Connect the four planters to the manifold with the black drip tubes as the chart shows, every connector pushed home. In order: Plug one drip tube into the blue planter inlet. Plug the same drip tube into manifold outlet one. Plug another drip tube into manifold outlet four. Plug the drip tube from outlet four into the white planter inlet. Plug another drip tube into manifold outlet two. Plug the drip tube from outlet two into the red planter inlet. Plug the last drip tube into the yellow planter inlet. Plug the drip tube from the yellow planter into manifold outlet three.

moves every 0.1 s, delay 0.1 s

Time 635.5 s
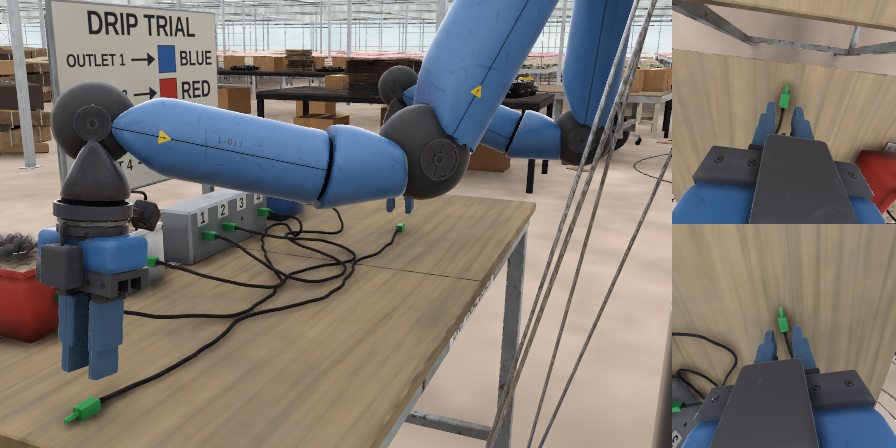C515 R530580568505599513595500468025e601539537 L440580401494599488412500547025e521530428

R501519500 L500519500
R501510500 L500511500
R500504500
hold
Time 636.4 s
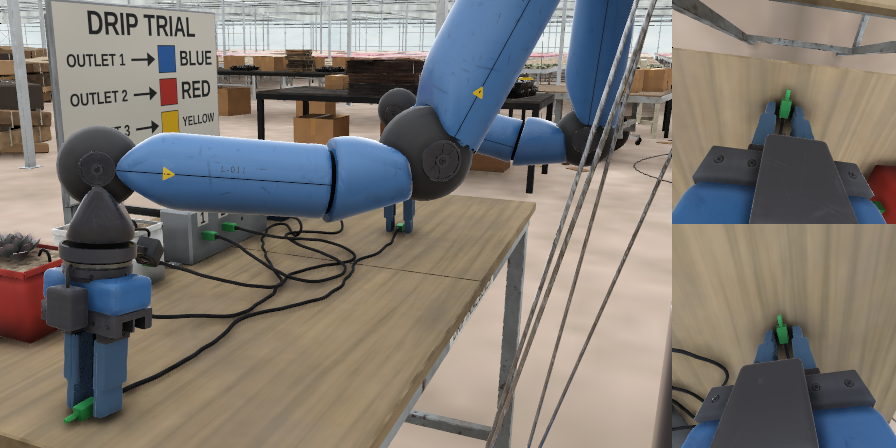C515 R530589568505599513595500467022e603539537 L440589401494599488412500547025e522530428

hold
hold
hold
hold
hold
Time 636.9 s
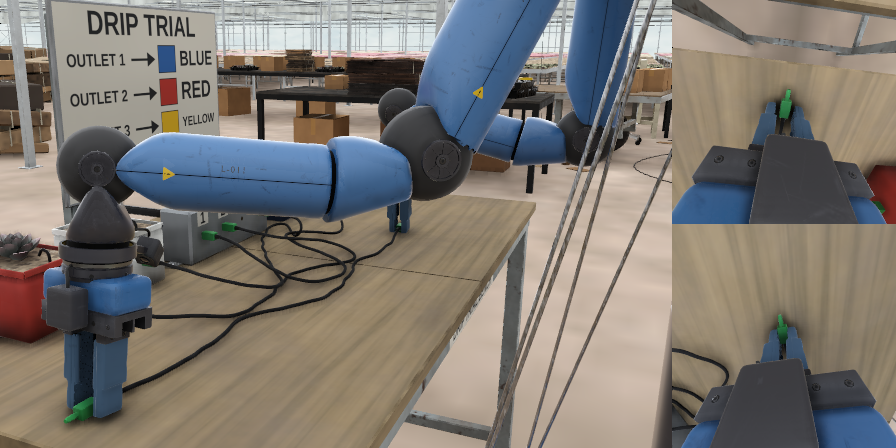C515 R530588568505599513595500467012e603539537 L440589401494599488412500547018e522530428

hold
hold
hold
R500495500 L500494500
R500489500 L500488500
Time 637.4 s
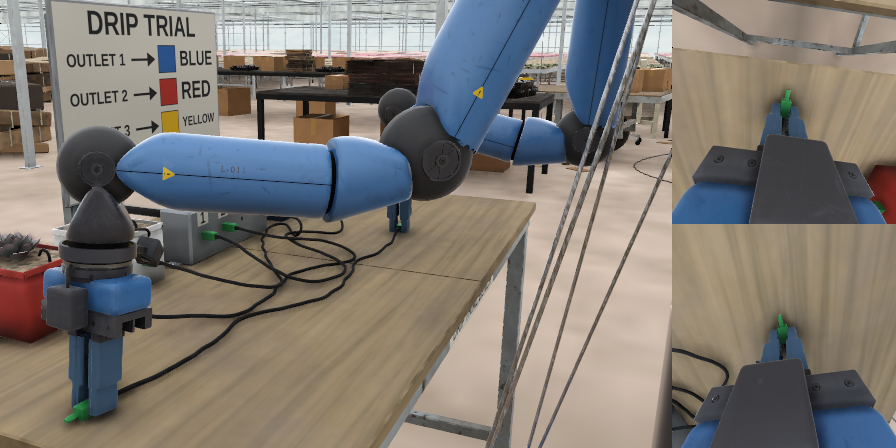C515 R530588568505599513595500467012e603539537 L440588401494599488412500547012e522530428

R500479502500499500500 L501479504500502500500
R499472505500497500500 L503472511500504500500
R498471513500492500500 L506472525500508500500
R496475521500487500500 L509476539500513500500
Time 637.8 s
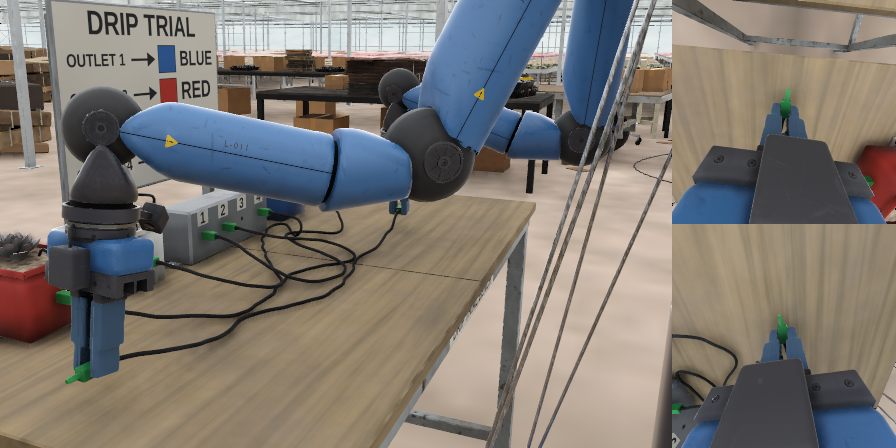C515 R529578570504599514596501471012e601539537 L441578405492599488414500551012e522530429

R495485526500484500500 L512484550500516500500
R494493529501482500500 L514493556500518499500
R494497529501481500500 L514498558500519499500
R494499529501481500500 L514500558501519500500
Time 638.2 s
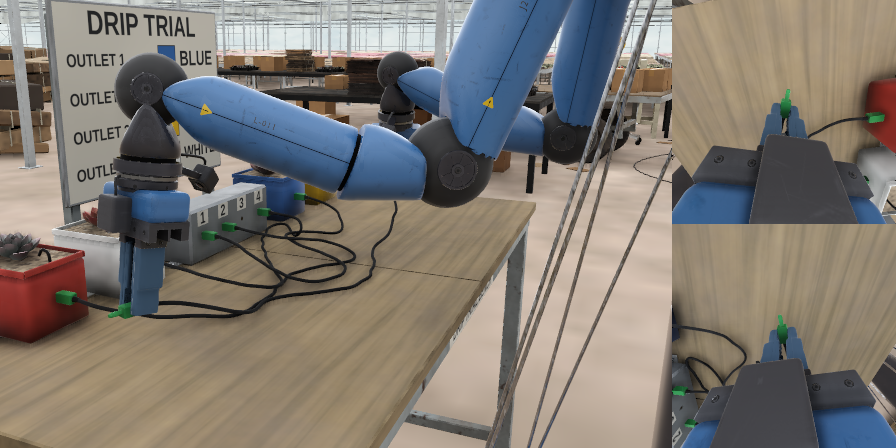C515 R527572582500599514600501496012e596539540 L446572427490599489430500571012e529534435

R494500529501481500500 L514500557501519500500
R494499528501481500500 L514500557501519500500
R494499528500481500500 L514501558500519500500
R494500529500482500500 L514501558500519500500
